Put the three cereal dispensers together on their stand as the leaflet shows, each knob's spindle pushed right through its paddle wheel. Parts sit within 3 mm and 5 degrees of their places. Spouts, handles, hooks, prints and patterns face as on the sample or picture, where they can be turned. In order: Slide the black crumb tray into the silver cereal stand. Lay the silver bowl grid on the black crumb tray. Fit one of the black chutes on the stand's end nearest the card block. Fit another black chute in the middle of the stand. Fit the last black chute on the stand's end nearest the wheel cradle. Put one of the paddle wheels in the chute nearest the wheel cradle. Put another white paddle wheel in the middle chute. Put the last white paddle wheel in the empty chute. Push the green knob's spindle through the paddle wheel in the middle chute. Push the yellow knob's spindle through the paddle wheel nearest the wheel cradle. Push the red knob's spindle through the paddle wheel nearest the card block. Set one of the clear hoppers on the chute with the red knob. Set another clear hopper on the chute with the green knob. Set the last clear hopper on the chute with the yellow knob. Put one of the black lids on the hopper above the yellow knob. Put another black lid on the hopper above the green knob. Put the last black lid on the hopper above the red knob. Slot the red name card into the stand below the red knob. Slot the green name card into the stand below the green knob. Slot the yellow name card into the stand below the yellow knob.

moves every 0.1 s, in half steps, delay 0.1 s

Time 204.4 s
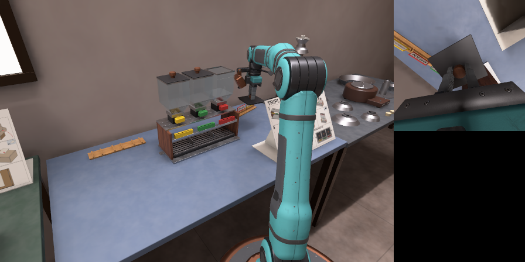C530 R575617545500600500514501401026

R477342489
R479342489
R479342489
R478344487
R468356483500498500500
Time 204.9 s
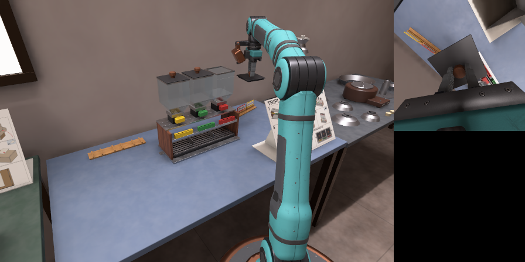C530 R570585543499600500514501401026

R453374477500496500500
R428404465500490500500
R404432455500486500500
R381462444500482500500
R367482438498482500500
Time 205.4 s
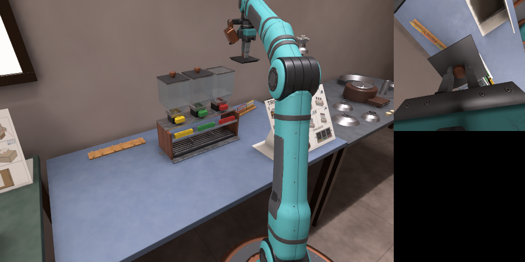C530 R557563537500600501520501402026

R368496439498486500500
R376502443500490500500
R401510453
R427520465
R458524480499498502500
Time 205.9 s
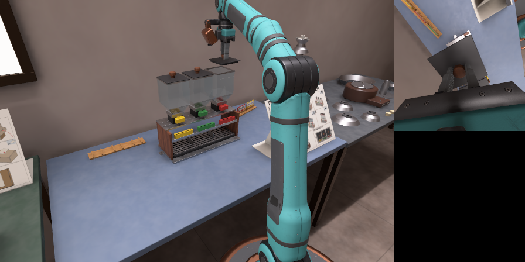C530 R532563526501600500528500404026

R481524488
R493514494
hold
hold
hold
R499502498501500504500
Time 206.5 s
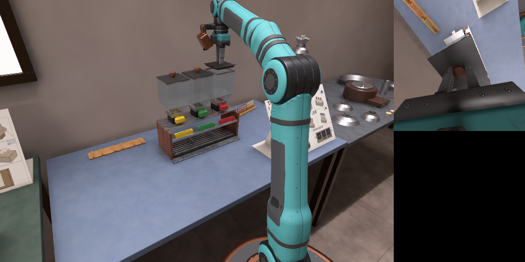C530 R528567524500600500529500404026

R499506498503500509500
R499510498504502514500
R499512498504502514500
R501510496
R506508495
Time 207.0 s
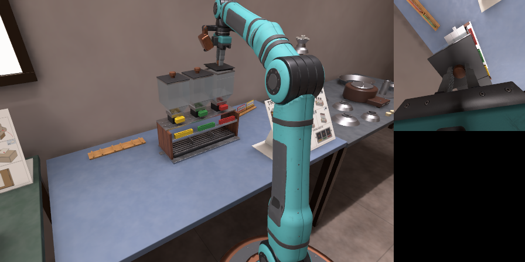C530 R527569524493600502528504404026

R508502494
R510500495
R507500496501500498500
R503504497499500496500
R499506498498500491500
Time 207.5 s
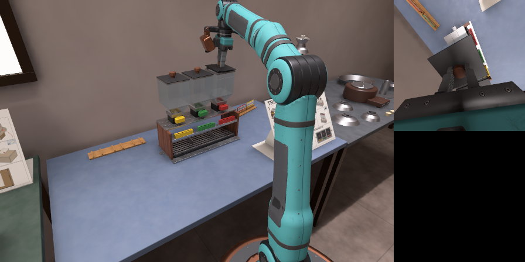C530 R529571524492600502528504404026

R495510496497500489500
R494508498
R496506499500500494500
hold
R499500498
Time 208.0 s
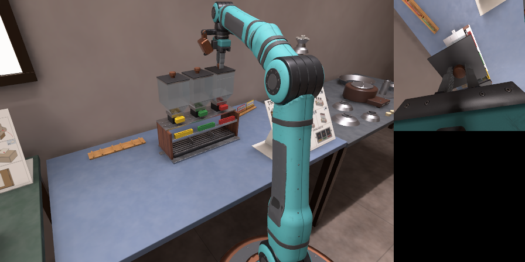C530 R528573524498600500528501404026

hold
hold
R499500498500500500524
hold
hold
hold
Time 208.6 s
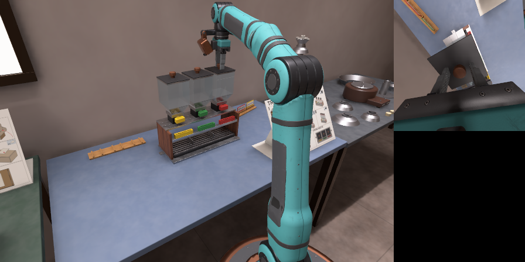C530 R528573524498600500528500404050

hold
hold
R501486496502500501539
R501474496
R506452500499504502500
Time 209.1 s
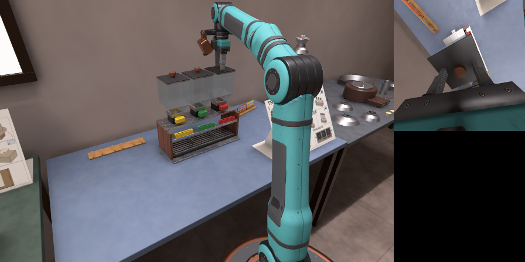C530 R528572524498600500528501404071

R512438510498510506500
R527438531496524513500
R541450555496538524500
R560474584496552534500
R573498606499562540500
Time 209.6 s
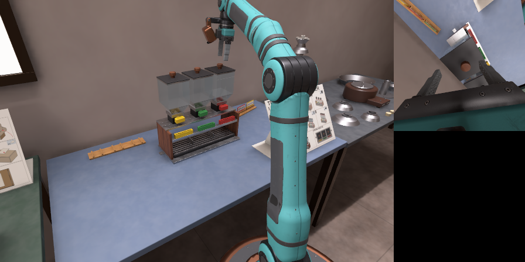C530 R533562530490599499514501401089

R577524616502566544500
R575542614506564542500
R568568598508554537500
R561592584510544531500
R553616566509536525500
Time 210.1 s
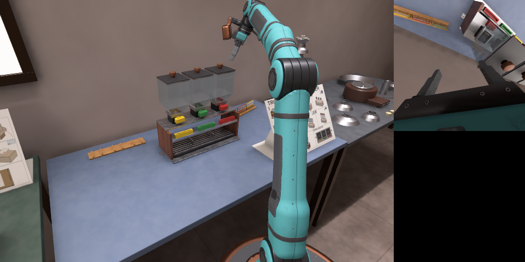C530 R547569553463592511471500404089

R549630557511530520500
R548640550509526518500
R546642549512524517500
R546644549511524517500
R547642550511524517500
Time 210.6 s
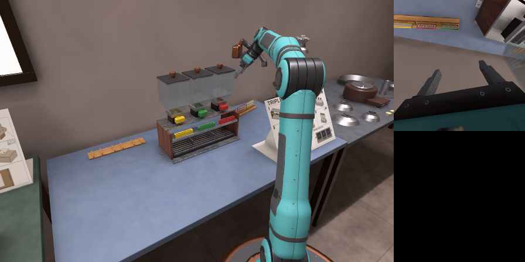C530 R558597566454585525451500413089

R548642551512524516500
R546642551511524514500
R547642552512524514500
R545638551512524513500
R545630548513522513500
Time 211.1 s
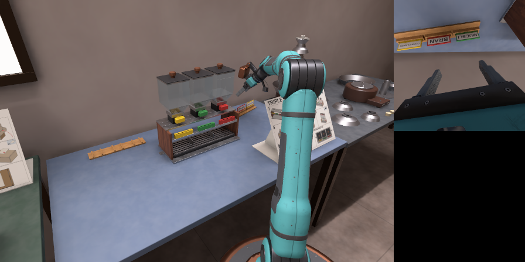C530 R567627577450577540437499422089

R542618543512520511500
R532590533509514508500
R522564523508510506500
R513532510506506503500
hold
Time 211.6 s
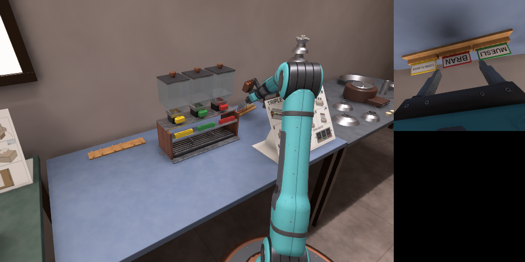C530 R575649585450570551429500430089

R501500499500502500500
hold
hold
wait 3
R499494499
hold
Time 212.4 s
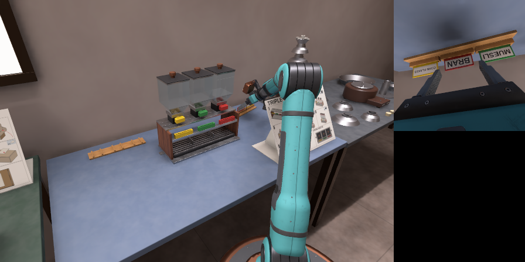C530 R575650586450570552428500431089

hold
hold
R497502503500498500500
R493508510
R488520519500496500500
R481524523
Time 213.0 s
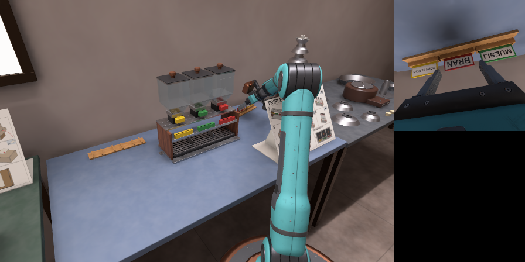C530 R574651587450570551428500430089

R480524520
R485518516
hold
R496500501
hold
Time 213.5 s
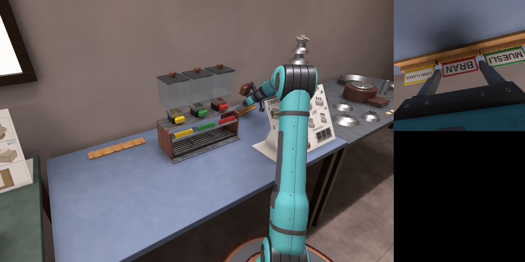C530 R571655591449570551429500429089

hold
hold
R501496499501500501460
R501496499501500501460
R500496497500500500460
R500496497500500500490
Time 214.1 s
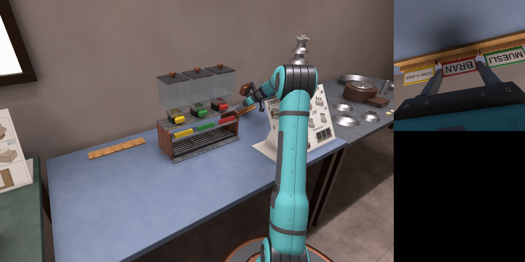C530 R571655591449569551429500429079

R500496497500500500490
R500498497500500500490
R500496497
R500490497
R501478496
R504456490
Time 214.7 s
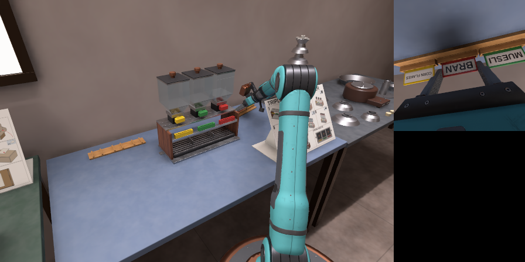C530 R571655591449570551429500430079

R507432482
R515404467
R520384455
R528370443
R529362436
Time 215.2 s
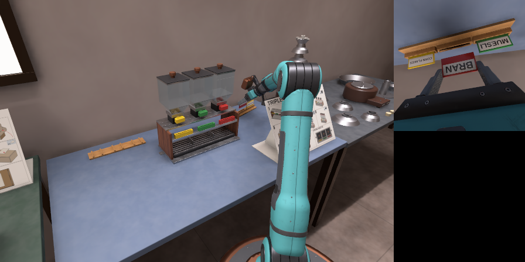C530 R573641587449569551429500430079

R532360433
R531358432
R531360432
R531360432
R528366429
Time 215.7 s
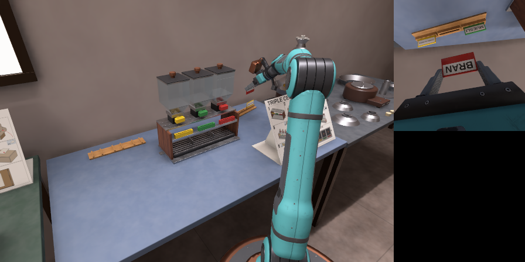C530 R579613573449569551429500430079

R521376422500502500500
R510400408501506499500
R497424393501510499500
R481452376500514500500
R469474364500518500500
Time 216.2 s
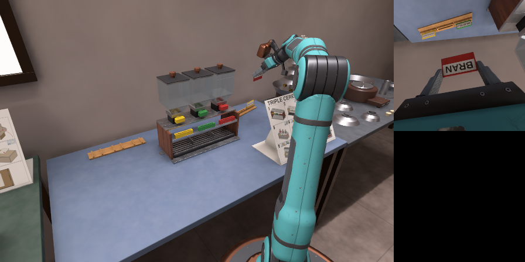C530 R583590557451569553427500431079

R461490355500520500500
R457498353500520500500
R453506357500518500500
R446520369500516500500
R436540386498512499500
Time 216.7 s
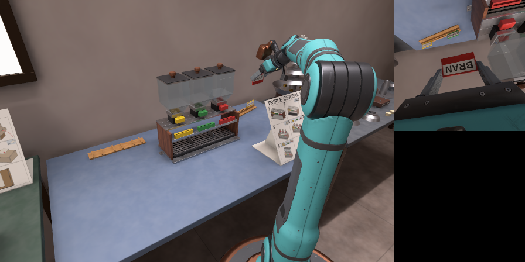C530 R576587528458569559418500442079

R425560404498508499500
R413580420498504499500
R406592431500502500500
R403598440
R407596449
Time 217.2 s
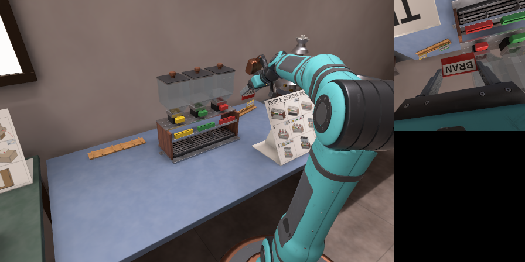C530 R560600508463570561415501447079

R414584468
R424572491
R439552515
R453538530
R470522533
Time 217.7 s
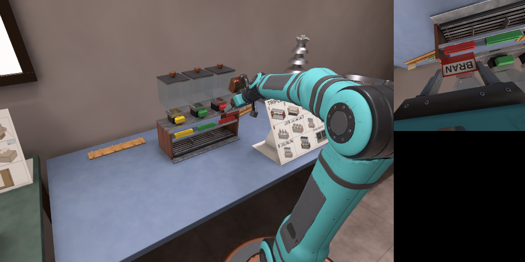C530 R542618503463569562415501448079

R481512526
R492504514
hold
hold
hold
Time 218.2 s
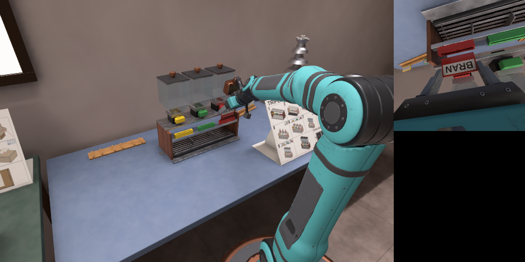C530 R538621508462569561415500447079

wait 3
R501498498
hold
hold
R501502498
R498506499
R498514499497500501500
R498518499
R499524497
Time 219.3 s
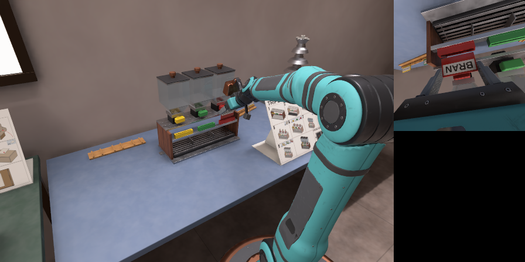C530 R538623508462570561415500447079

R501526498
R501522498
R501516498
hold
R499502497
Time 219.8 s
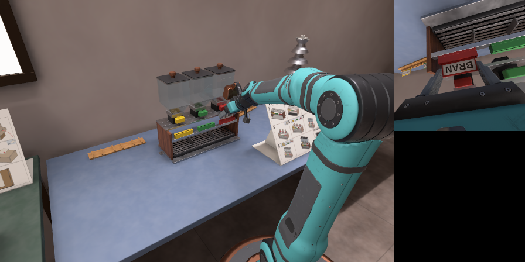C530 R538628509462570561415500447079

hold
hold
R501500498500500500513
hold
hold
hold
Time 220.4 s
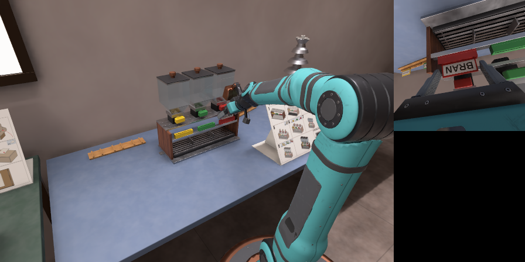C530 R538628508462570561415500447092

R499498497
hold
hold
hold
hold
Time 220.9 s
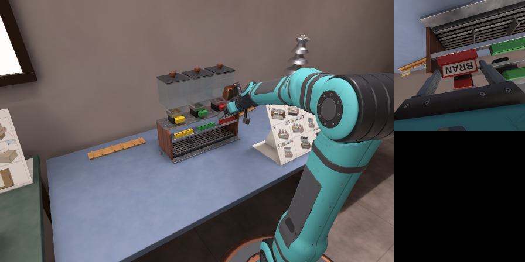C530 R537628508462570561415500447092

hold
hold
hold
hold
hold
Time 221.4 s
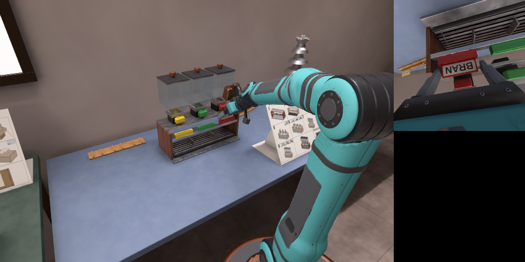C530 R537628508462570561415500447092

R505490491
R511480486
R521456478
R531434472
R543404472
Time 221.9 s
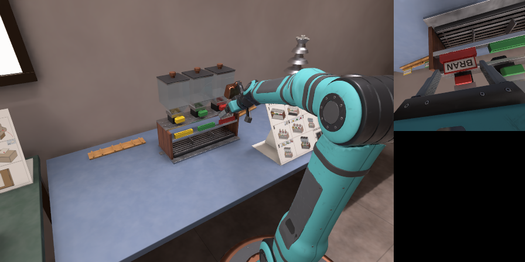C530 R539624506462570561415500447092

R554382477
R560366483
R565358486
R566354489
R566352489
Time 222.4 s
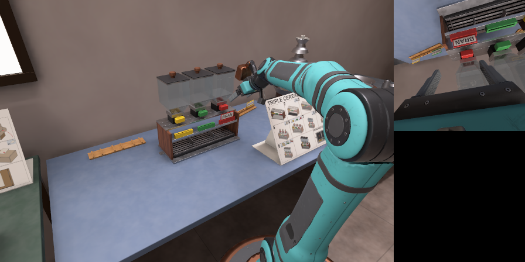C530 R551599502462570561415500447092

R566352489
R566354489
R566354489
R566354489
R566352489
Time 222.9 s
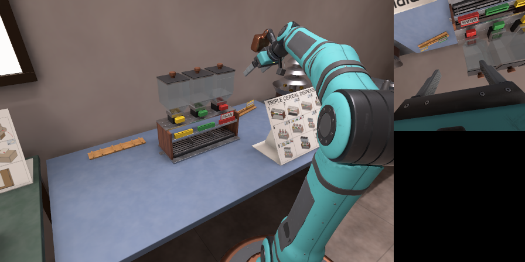C530 R564569500462570561415500447092

R567352487500500500500
R567352487
R567354490
R567354490
R566358492
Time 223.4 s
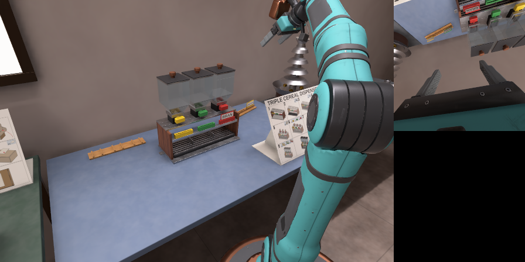C530 R578538498462570560415500447092

R562376506500498500500
R555400525502496501500
R548442558502490501500
R541480588503486502500
R534516617503482502500
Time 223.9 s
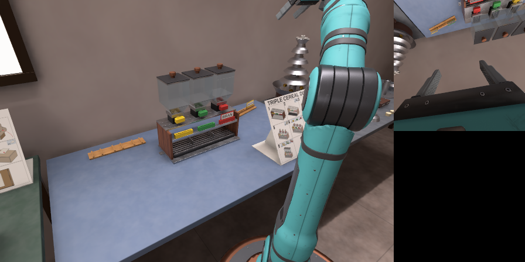C530 R590517503460570559417500445092

R528538633505482503500
R519558634503482502500
R511570624503484502500
R496588607504486501500
R483604591503490500500
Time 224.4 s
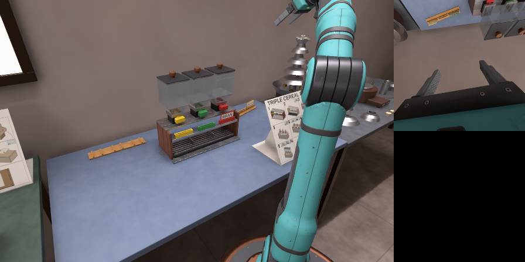C530 R595527530452568555424500435092

R473620575500494500500
R466630564499496499500
R463636561
R459638558499496499500
R459638558
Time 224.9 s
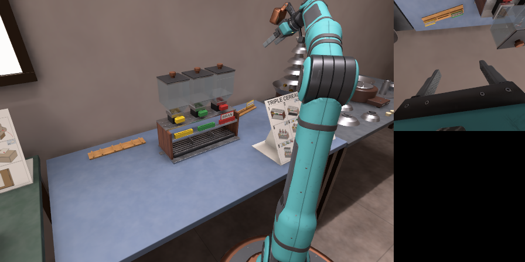C530 R589553546450568553427500431092

R459640558
R458640552499498499500
R457640544
R455642535
R452644529
